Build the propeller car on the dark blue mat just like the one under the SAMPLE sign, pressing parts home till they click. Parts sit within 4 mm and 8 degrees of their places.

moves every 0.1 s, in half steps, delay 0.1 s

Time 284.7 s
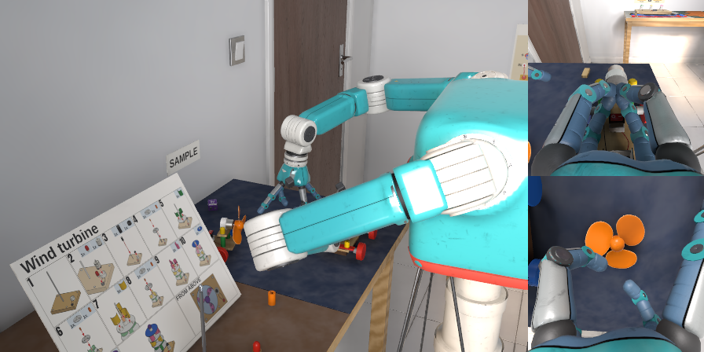C522 R510652577492600501446495584030t500478611i596500609m500521611r403500608e571586623 L550648566545512589566429476003t500508622i507500623m500492623r493500623e499610459

R495512491511510493500
R498502496
R500498500500502500500
hold
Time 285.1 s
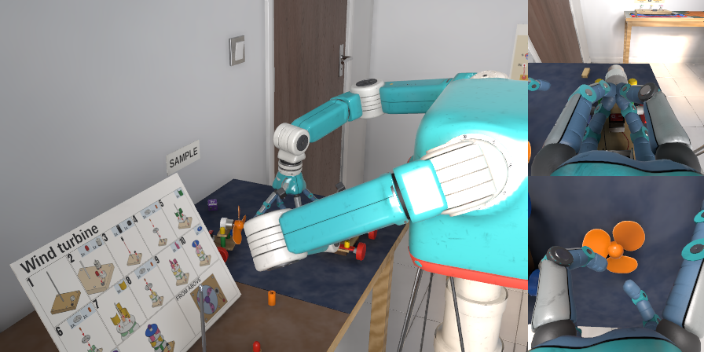C522 R509654575496600507451492587030t500478611i596500609m500521611r403500608e566587616 L550648566545512589566429476003t500508622i507500623m500492623r493500623e499610459

hold
R501516498
R502532501
R502536501500498500500
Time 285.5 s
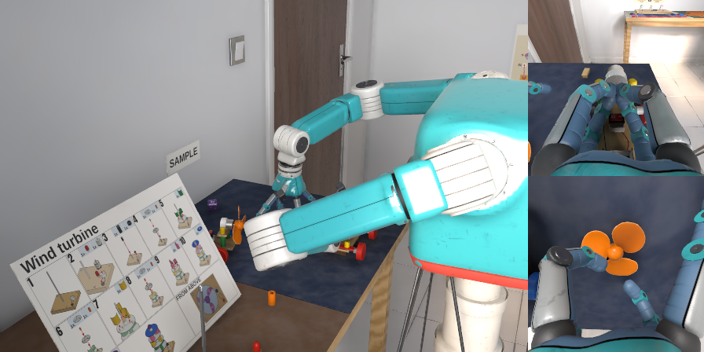C522 R509657575496600507452492587030t500478611i596500609m500521611r403500608e566588616 L550648566545512589566429476003t500508622i507500623m500492623r493500623e499610459

R500530500
R500522500
R502516501
R502514501
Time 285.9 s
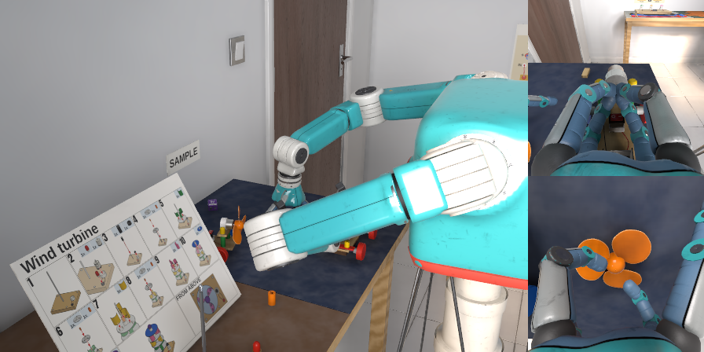C522 R509663576496600507451492587030t500478611i596500609m500521611r403500608e566592615 L550648566545512589566429476003t500508622i507500623m500492623r493500623e499610459

R500512500
R500512500
R502512501
hold
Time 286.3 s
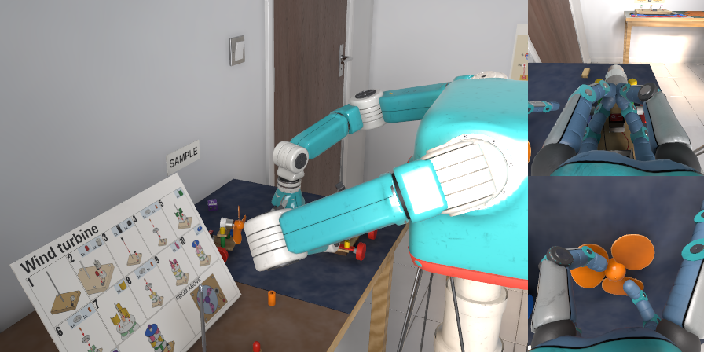C522 R509667576496600507451492587029t500479611i596500609m500521611r403500608e566594614 L550648566545512589566429476003t500508622i507500623m500492623r493500623e499610459

R503502500
hold
Rm500501502
hold
hold
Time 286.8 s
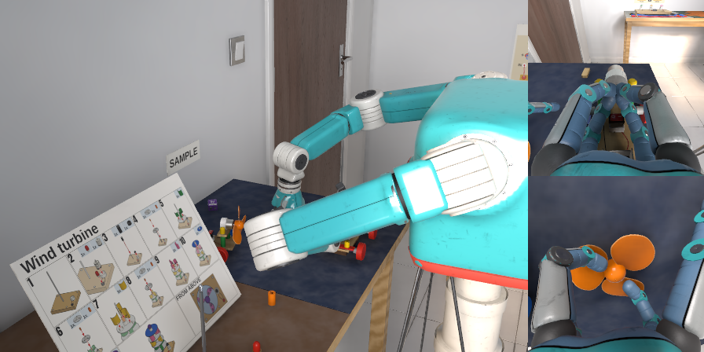C522 R509667576496600507451492587028t500479611i596500609m500521610r403500608e566594614 L550648566545512589566429476003t500508622i507500623m500492623r493500623e499610459

hold
Rm500502503
hold
hold
Rt500500501
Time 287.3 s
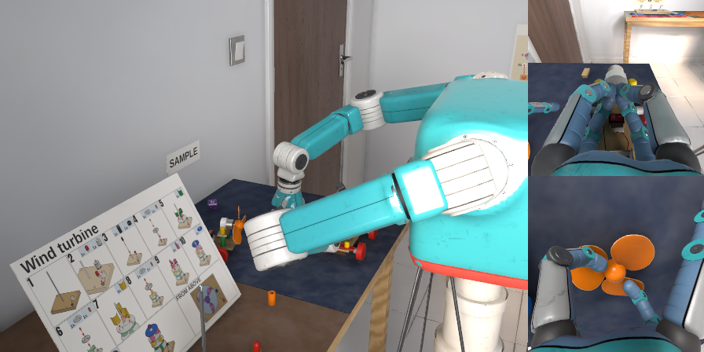C522 R508667576496600507451492587028t500479611i596500609m500521610r403500608e566594614 L550648566545512589566429476003t500508622i507500623m500492623r493500623e499610459

Rt500504501m500497502
Rt500505500m500496501
R503502500500502500500t500505500m500496501
Rt500499500m500495501
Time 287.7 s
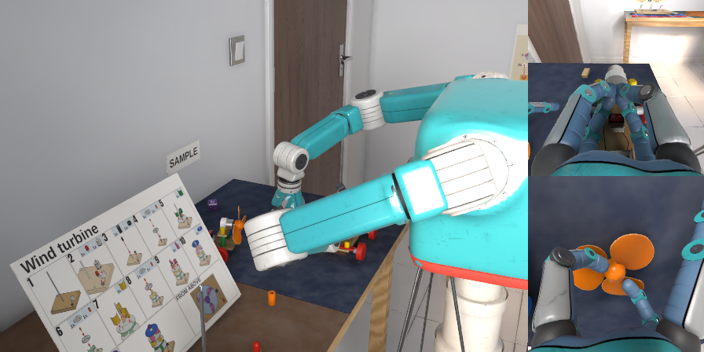C522 R509667576496600507451492587023t500482611i596500609m500518611r403500608e566594614 L550648566545512589566429476003t500508622i507500623m500492623r493500623e499610459

R501502498498500499500m500496501
R501502498498498499500m500498501
Rt500506497i499500501m500495497r501500501
R504502498t500511494i496500504m500490493r504500503
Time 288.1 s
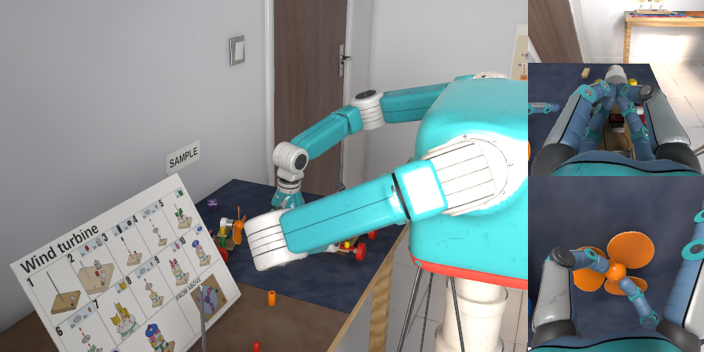C522 R508667576496600507451492587020t500481611i596500609m500514610r403500608e566594614 L550648566545512589566429476003t500508622i507500623m500492623r493500623e499610459

Rt500514491i495500504m500485488r506500505
Ri494500504m500484488
R503496500i494500505m500483487r505500504
R504476501i496500503r505500504
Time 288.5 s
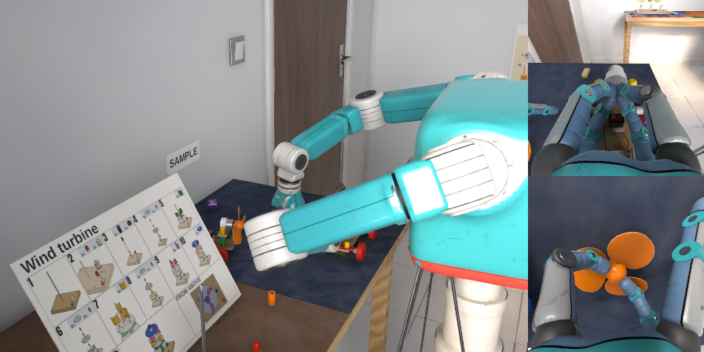C522 R508667576496600507451492587018t500483611i589500614m500515610r408500612e566595614 L550648566545512589566429476003t500508622i507500623m500492623r493500623e499610459

R505454504497502500500t500511492m500485489r506500504
R510448513490510502500t500508495i498500501m500490494r506500504
R518454525482518503500t500506496m500492495e533478548
R523466535476522504500r505500503
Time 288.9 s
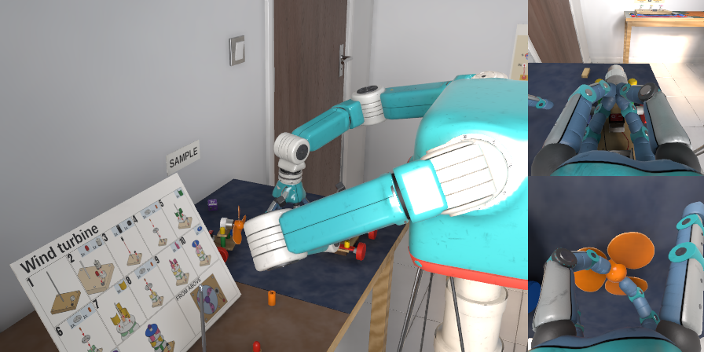C522 R509660577495600504454495588018t500483611i585500617m500515611r415500617e568591618 L550648566545512589566429476003t500508622i507500623m500492623r493500623e499610459

R525472539472522506500i497500501
R527478540472524506500i496500502
R527480540472524506500
R528482536472524503500i495500502r502500501
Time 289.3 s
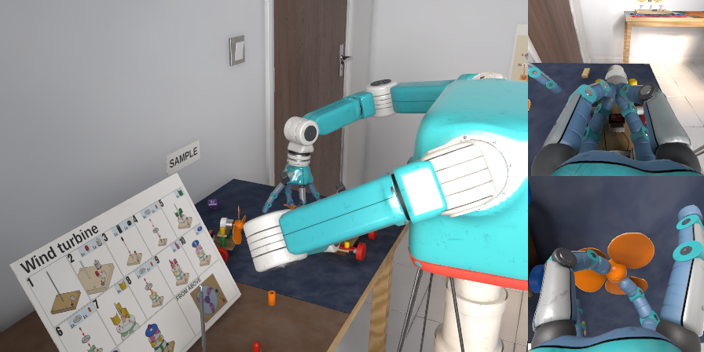C522 R514654585491599486469511594018t500483611i582500619m500515611r419500620e580590630 L550648566545512589566429476003t500508622i507500623m500492623r493500623e499610459

R531484535472524503500
R532486534470524502500
R536486532470524502500t500506497i498500501
R537488528472522500500
